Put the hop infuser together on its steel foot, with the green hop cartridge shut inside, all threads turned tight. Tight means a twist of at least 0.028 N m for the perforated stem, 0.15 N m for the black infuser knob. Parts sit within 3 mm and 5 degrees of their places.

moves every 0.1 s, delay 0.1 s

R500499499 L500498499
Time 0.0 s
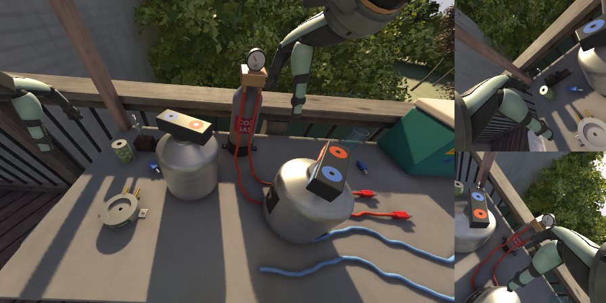C546 R523531311500600500479500598080t513490603i518589604m503590605e600511282 L426551305500600500521500402081t513510603i518411604m503410605e376537240

R501496498 L501496498
R501491497e500493498 L501491498e501488495
R501485497501500500500e500485495 L501484497501500500500e501477491
R501479496e500479493 L501478496e502473490
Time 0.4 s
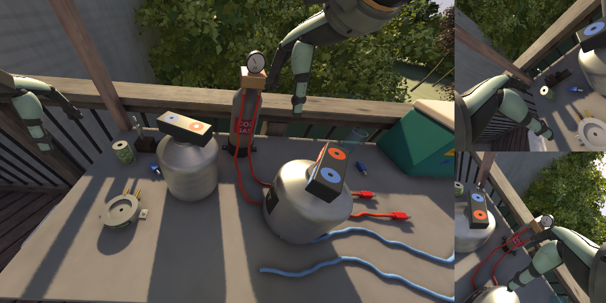C545 R523531312500600500479500598080t513490603i518589604m503590605e599511282 L426551306500600500521500402081t513510603i518411604m503410605e376534239

R501476496e499478494 L501476497e504473493
R500474499e499476494 L500474499e504472494
R500476500e499476494 L500476500e504474494
R501479500e500477494 L501478499e504476495
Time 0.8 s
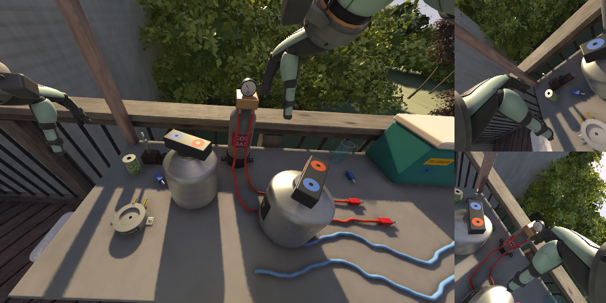C542 R521533319500600500478500598080t513490603i518589604m503590605e597512286 L424552313500600501521501402081t513510603i518411604m503410605e376534243

R501478500e500477494 L501478499501500500500e504476495
R500477499501500501500e500477494 L500478499e504476495
R500478498e499477494 L500478499e504477496
R500479499e499478495 L500478499e504477497
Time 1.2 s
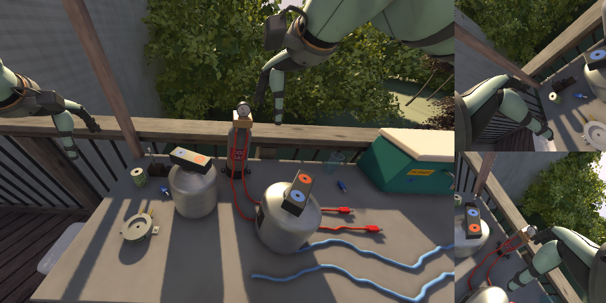C539 R520535326499600501478499598080t513490603i518589604m503590605e596514290 L422555319500600501522501402081t513510603i518411604m503410605e376535246

R500479500e498478495 L501478500e504477497
R501480500500500500500e498479495 L501480500e504479498
R501482499e499481496 L500482499e503481498
R500481500e498480497 L500482499e503481498
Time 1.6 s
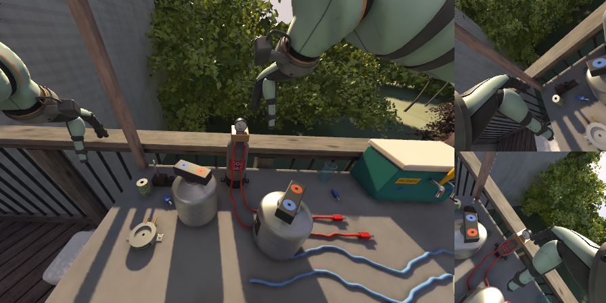C536 R518538332500600501478499598080t513490603i518589604m503590605e594515293 L421557325500600501522501402081t513510603i518411604m503410605e377536250

R500479500e498478496 L500479499500500500500e504478498
R501480499e498479496 L500479499e504478498
R501480499500500500500e498480497 L501480499e504480499
R500480500e498479497 L501481500e504480499
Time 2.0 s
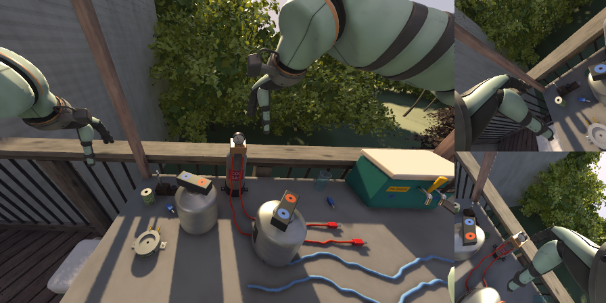C534 R517539337500600501478499598080t513490603i518589604m503590605e593516297 L420559330500600501522501402081t513510603i518411604m503410605e377537253

R500480500e498478497 L500480500500500500500e504478499
R500482500e499479498 L500482500e503479498
R500486500500500500500e499482498 L500486500e502481499
R501492500e499489499 L500492499500500500500e502488500
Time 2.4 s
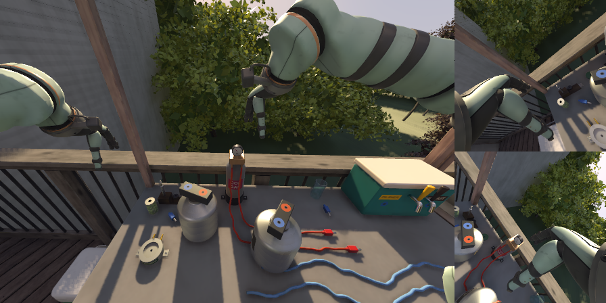C533 R516542342500600500478499598080t513490603i518589604m503590605e592518299 L419562334500600501522501402081t513510603i518411604m503410605e377539256

R500497500 L500497499
hold
L501498500500500500500
R501497498500500500500 L501497499
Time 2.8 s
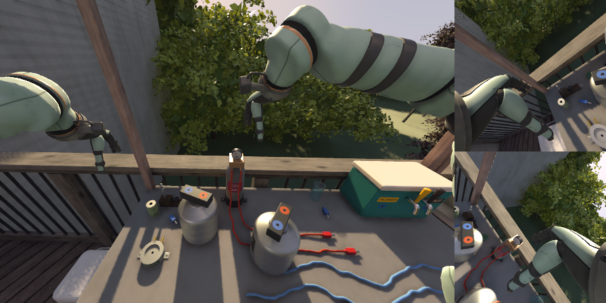C532 R516544343500600500478500598080t513490603i518589604m503590605e591517300 L418563335500600500522500402081t513510603i518411604m503410605e377538257

hold
B502499500
B509494501
B519488502
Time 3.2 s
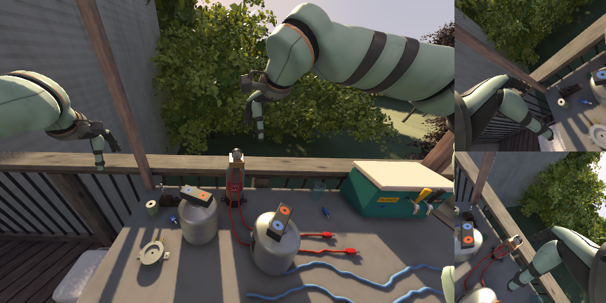C532 R516543343500600501478499598080t513490603i518589604m503590605e592517302 L419563336500600501522501402081t513510603i518411604m503410605e378538258

B523485502
B516489501
hold
hold
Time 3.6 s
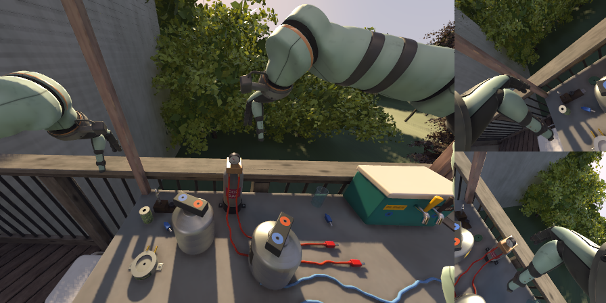C533 R516545342500600499478501598080t513490603i518589604m503590605e590517295 L418564334500600499522499402081t513510603i518411604m503410605e375537252

hold
hold
hold
hold
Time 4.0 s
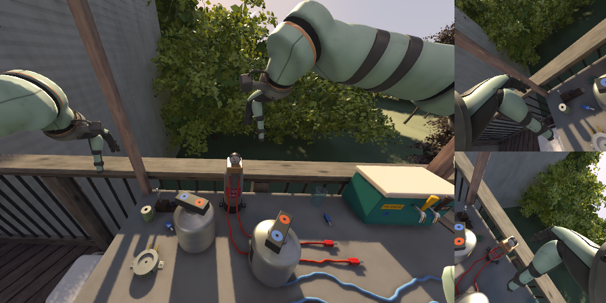C532 R516543343500600501478499598080t513490603i518589604m503590605e592517302 L419563336500600501522501402081t513510603i518411604m503410605e378538259

hold
hold
hold
hold
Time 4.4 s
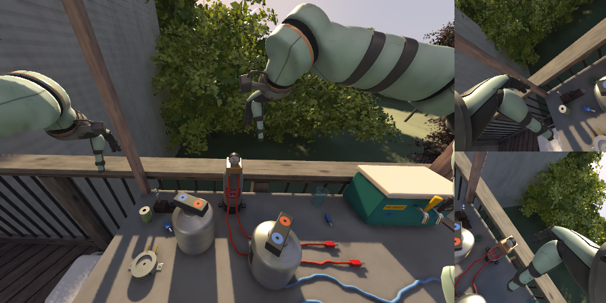C532 R516544343500600500478500598080t513490603i518589604m503590605e591517298 L419563335500600500522500402081t513510603i518411604m503410605e377538255

R499498496 L499498496
Li501500500
Lm501500500
Li502500500m502500500
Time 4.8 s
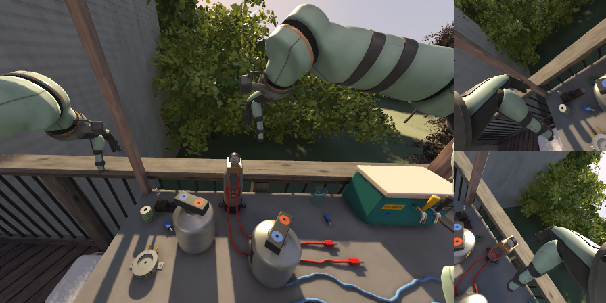C532 R516544343500600500478500598080t513490603i518589604m503590605e591517300 L418563336500600500522500402081t513510603i518411604m504410605e377538257

hold
hold
hold
hold
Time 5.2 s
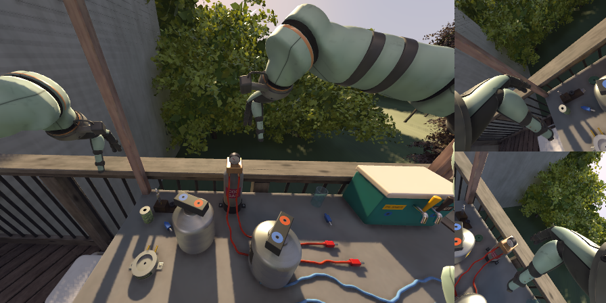C532 R516544343500600500478500598080t513490603i518589604m503590605e591517300 L419563335500600500522500402081t513510603i520411604m505410605e377538257

hold
L501503502t500495501i500508501m500506500
L501508505t500489501i500514501m500511500
R501498499 L500515510500499500500t500488501i500513500m500512500
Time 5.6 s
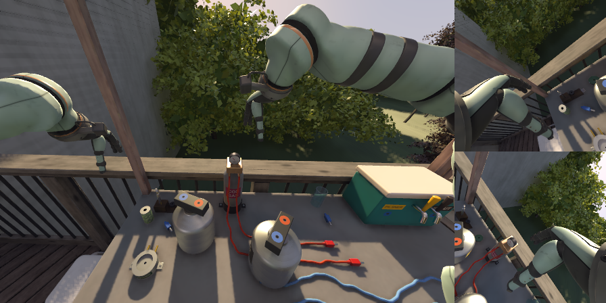C532 R516544343500600500478500598080t513490603i518589604m503590605e591517300 L419565337500600500522500402075t513505604i520420606m505416605e377539258

L499523515500498500500t500488500i500511500m500512500
L499531520500498500500t500489500i500512500m500512500
L500538524501498500500t500488500i500512500m500512500
L500541526501498500500t500488500i500505500m500512500
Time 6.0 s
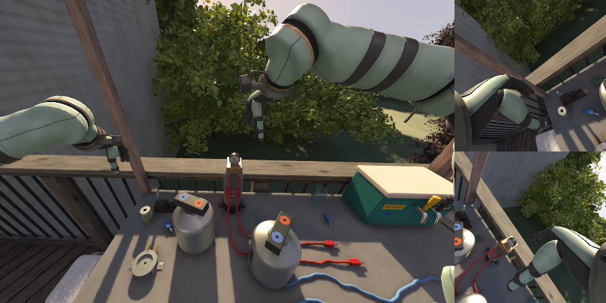C532 R516543343500600500478500598080t513490603i518589604m503590605e591517300 L418579346500600500525500403045t513491605i520435605m505432605e379546264

L499541527501498500500t500491500i500505500m500505500
L499541527501498500500t500497500m500504500
L500541526501498500500t500501500i500501500m500501500
L500541526501498501500t501491498i500505499m500507498
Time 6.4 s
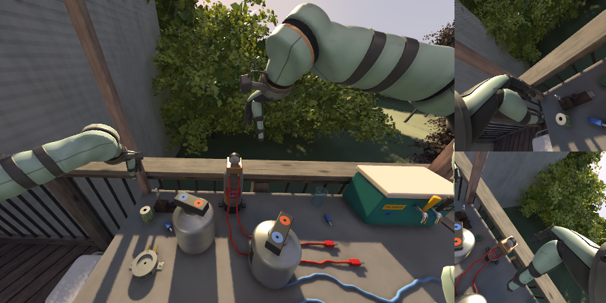C532 R516544343500600500478500598080t513490603i518589604m503590605e591517300 L418598358501600500528499404033t513484605i520439605m505438605e385557271

L499541526501497501500t500498500i500501500m500501500
L499541526t500492498i500504499m500504499
L499540526501498500500t499503501i500498501m500498501
L499535522501498500500i500498500
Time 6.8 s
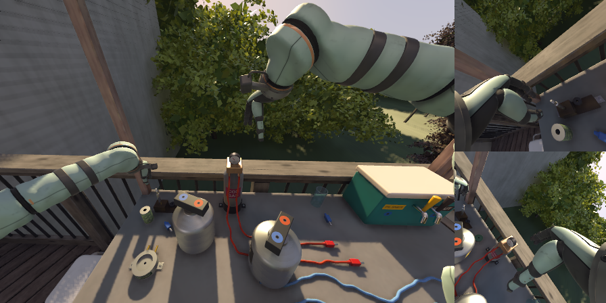C532 R516543343500600500478500598080t513490603i518589604m503590605e591517300 L417616370500600499531499405024t513478604i520442605m505442605e394568279

L500527518501498500500t500504501
L500517511
L500509505
L500503502
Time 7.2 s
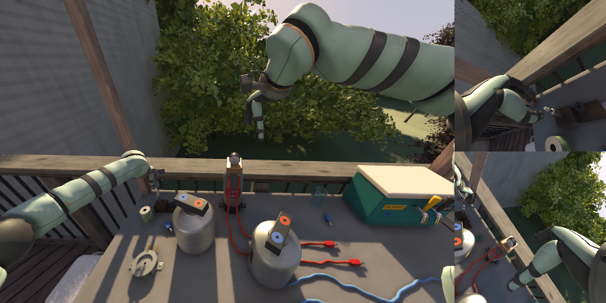C532 R516544343500600500478500598080t513490603i518589604m503590605e591517299 L417625375501600500533499405030t513482605i520440605m505440605e400573283

L499501500
hold
L500498499
hold
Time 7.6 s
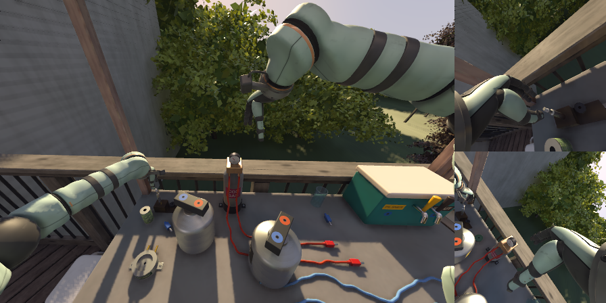C532 R516543343500600500478500598080t513490603i518589604m503590605e591517299 L417626376500600500533500405030t513482605i520440605m505440605e401573283

hold
hold
hold
hold
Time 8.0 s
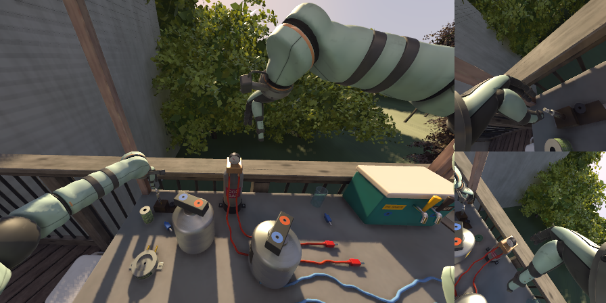C532 R516543343500600500478500598080t513490603i518589604m503590605e591517299 L417626376500600500533500405030t513482605i520440605m505440605e401573283

L500497498
hold
L501497498
hold
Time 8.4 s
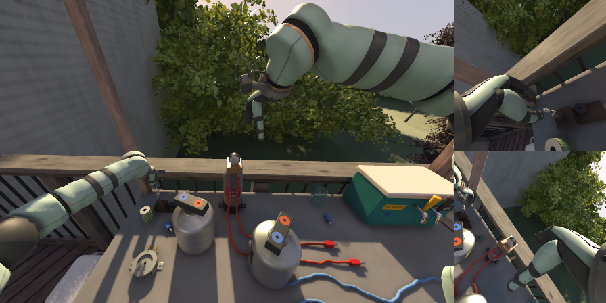C532 R516543343500600500478500598080t513490603i518589604m503590605e591517299 L417626376500600500533500405030t513482605i520440605m505440605e401573283

hold
L500503499
L500508499t500496500i500502500m500503500
L500514499t500495500i500504500m500505500
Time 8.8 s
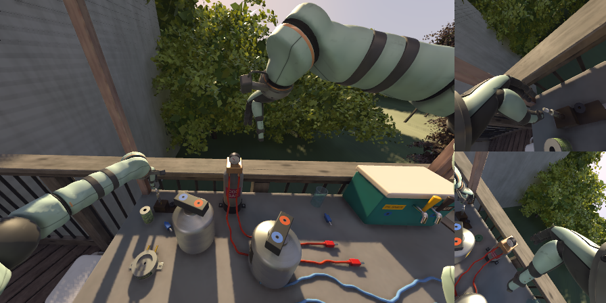C532 R516543343500600500478500598080t513490603i518589604m503590605e591517299 L417627376500600500533500405030t513482605i520440605m505440605e401573283

L499519499t500495500
L499522498t500499500m500501500
L500522498t500495499m500502499
L500521499t500499500i500501500m500501500
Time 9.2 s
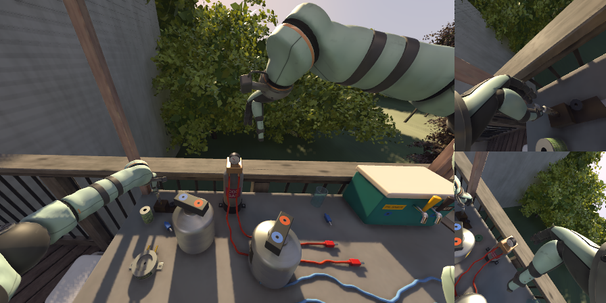C532 R516543343500600500478500598080t513490603i518589604m503590605e591517299 L417637376500600500533500405020t513476605i520443605m505444605e404579283

L501521498t500498499m500502500
L500515498t500495498i500503499m500503499
L500508499t500501500i500501500m500499500
L500503499
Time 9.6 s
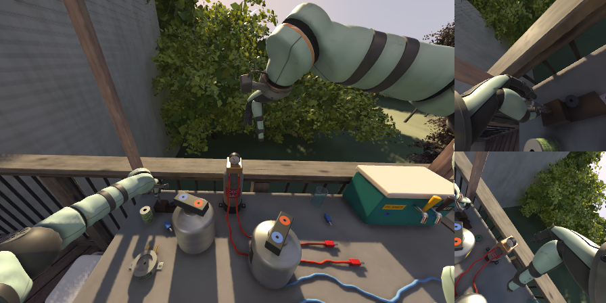C532 R516543343500600500478500598080t513490603i518589604m503590605e591517299 L417644376500600500533500405014t513473603i520445605m505447605e406582283

L500501498m500498501
hold
hold
Lt500498500i500502500m500503500
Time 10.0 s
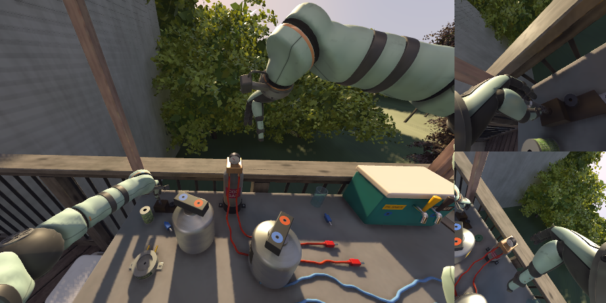C532 R516543343500600500478500598080t513490603i518589604m503590605e591517299 L417645376500600500533500405019t513476604i520445605m505445606e407583283

Lt500496500i500504500m500506499
Lt500496500
Lt500496500i500504500m500505500
Lt500496500i500504500m500504500
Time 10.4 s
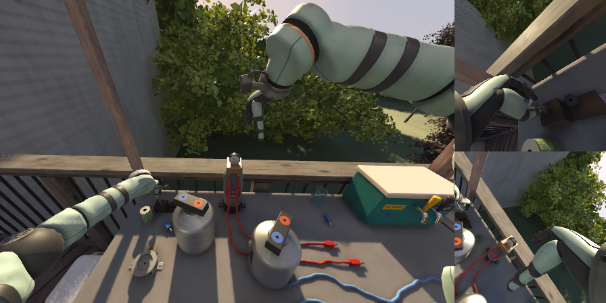C532 R516543343500600500478500598080t513490603i518589604m503590605e591517299 L417645376500600500533500405011t513472604i520448605m505450605e407583283

Lt499500500i500504500m500504500
Lt500501500i500504500m500499500
Lt500498500i499500500m500501500
Lt500492498i500500499m500502499
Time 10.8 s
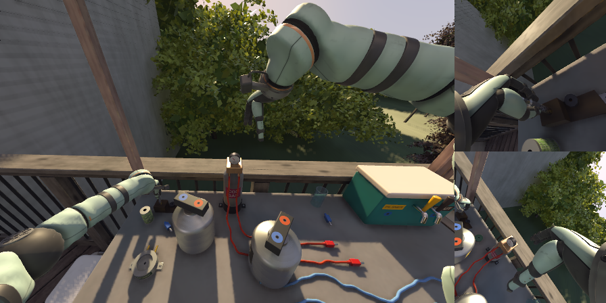C532 R516543343500600500478500598080t513490603i518589604m503590605e591517299 L417645376500600500533500405009t513473605i520452605m505451605e407583283

Li500501499m500503499
Li500503499m500504498
hold
hold
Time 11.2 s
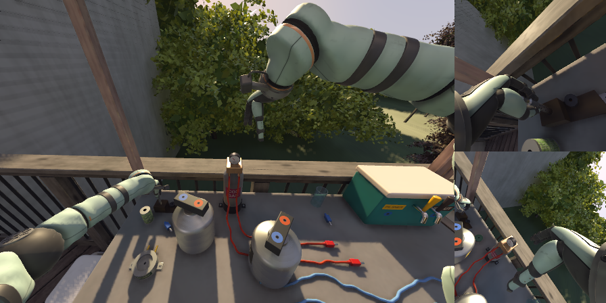C532 R516543343500600500478500598080t513490603i518589604m503590605e591517299 L417645376500600500533500405007t513471604i520452605m506452605e407583283

L500494499
L500488499
L500481498500499500500e495489502
L501475497500498500500
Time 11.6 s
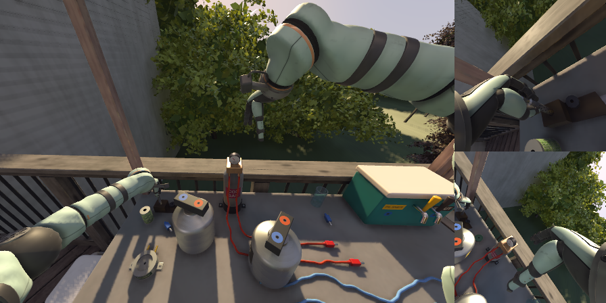C532 R516543343500600500478500598080t513490603i518589604m503590605e591517299 L417642376500600500533500406007t513471604i520452605m506452605e406582283

L503469493500495500500t501493498
L505467487500492500500t501492498i499503499m499504498
L511476473500492500500t501491497m499505498
L518487460500494500500
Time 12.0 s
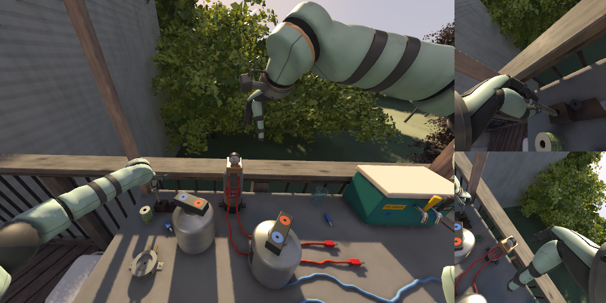C532 R516543343500600500478500598080t513490603i518589604m503590605e591517299 L419629370500600501542500409006t513470604i520452605m505452605e398575280

L520496454500495500500
L518501452499494500500t500492498i499504499e483499486
L514503451499494500500e484498486
L509504450499494500500
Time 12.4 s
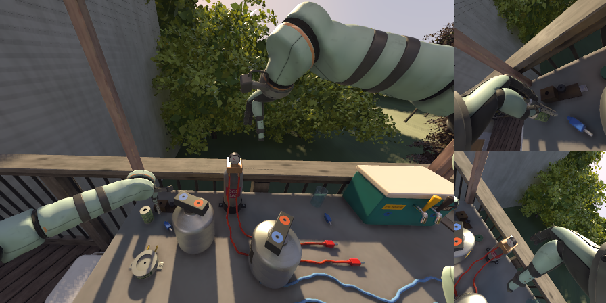C532 R516543343500600500478500598080t513490603i518589604m503590605e591517300 L427629350500600501550501413006t513470605i520452605m505452605e389575273

L501505449498494500500
L495504450499494500500
L492506451499494499500
L492509452499494499500
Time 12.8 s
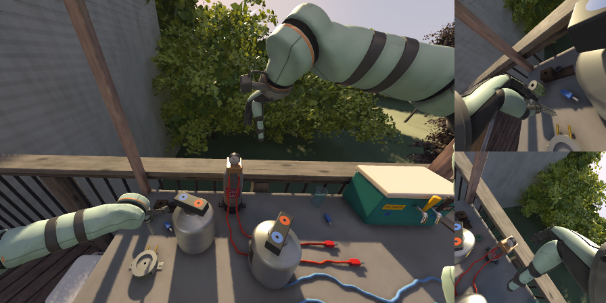C532 R516543343500600500478500598080t513490603i518589604m503590605e591517300 L426632329500600501557501418006t513470605i520452605m505452605e380575264

L495511459499494500500
L499511468499495500500
L501508479
L501504488499499500500t500493498i500503499m500504499
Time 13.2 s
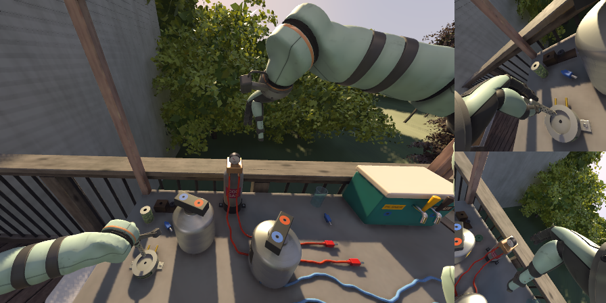C532 R516543343500600500478500598080t513490603i518589604m503590605e591517300 L425636315501600501563500422006t513470605i520452605m505452605e377577258

L501501494t500494498i500502499m500503499
L501500496
hold
L500499498
